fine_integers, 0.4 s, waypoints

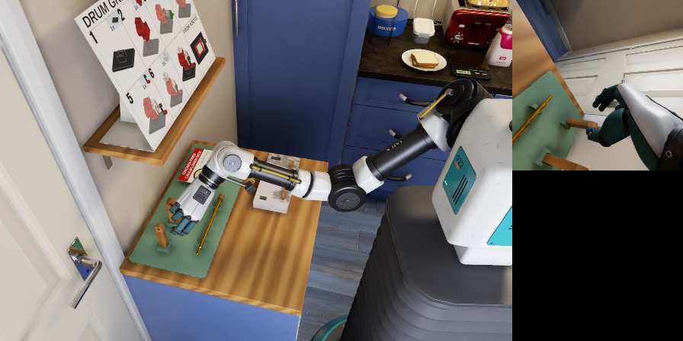R 664 -119 135, 60 -6 -79, 17 99 5, 39, tips 16 20 124, 24 74 125, 6 75 125, -10 40 65, -21 39 59. Base. Camera 442 540 979, 2 -71 -70, -100 -3 0
66434,-11868,13525,2273,24780,-101,3886,1552,2037,12372,2359,7384,12506,593,7460,12453,-1015,4050,6525,-2134,3922,5883,0,0,0

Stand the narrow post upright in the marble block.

68813,-11383,13161,2417,24244,-857,4572,1525,1667,12419,2359,7753,12534,593,7734,12512,-1014,4043,6610,-2102,3882,5929,-2,7,0
